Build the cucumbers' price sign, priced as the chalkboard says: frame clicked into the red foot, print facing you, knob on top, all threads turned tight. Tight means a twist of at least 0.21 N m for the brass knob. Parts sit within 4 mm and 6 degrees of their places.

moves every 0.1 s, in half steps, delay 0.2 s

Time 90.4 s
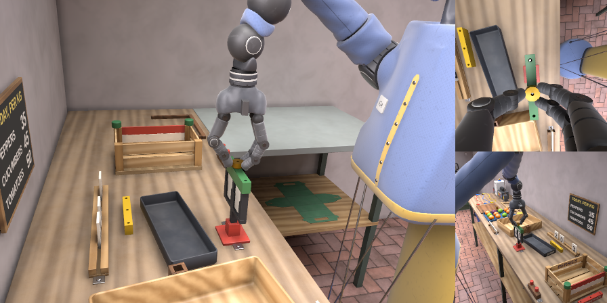C522 R511586453500600500600500505018t500479676i515520677m485518676e523451552

R505496502502598499500
R506498499502596499500
R506498499502596499500e480528509
R508496499500594500500
R508496499500594500500e485524504
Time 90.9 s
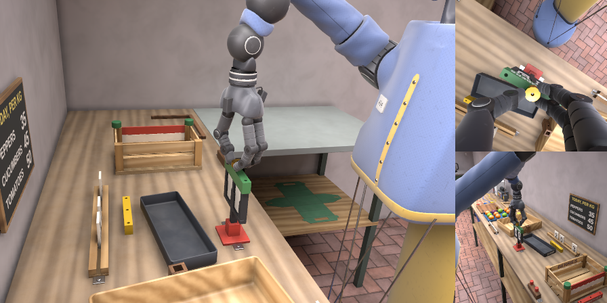C522 R510586454500600500563500422018t500479676i515521677m485518676e517459556

R508496499502594499500e483524505
R507496497502594499500e482526503
R507496497500594500500e483528505
R507496497500594500500e483528505
R507496495500594500500e484526503
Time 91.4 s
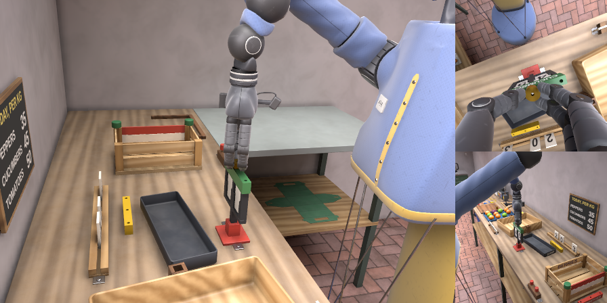C522 R511586454500600500478500403018t500479676i515521677m485518677e513465558

R506496493500586500500e486524502
R507496495500572500500e490520502
R506496493500548500500m500490497e494514501
R504496494500520500500
hold
